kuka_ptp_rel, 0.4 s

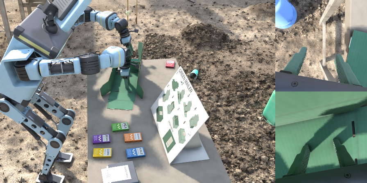R joints 132 1 -110 76 98 -71 69, 554 43 816, 11 1 -99, 6 -100 0, 50. L joints 100 78 -70 109 78 -71 35, 521 430 828, 34 -6 -94, 4 -100 7, 60. Torso joints 323. Base. Camera 817 -1610 1948, -10 81 -58, 99 13 1

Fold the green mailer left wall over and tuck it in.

R: PTP_REL {A1 -0.16, A2 -0.03, A3 -0.08, A4 -0.04, A5 -0.06, A6 0.10, A7 0.00}
R: GRIP(50.5)
L: PTP_REL {A1 0.54, A2 -1.62, A3 -3.83, A4 1.08, A5 -1.20, A6 3.59, A7 3.40}
SET_torso({t1 1.2})
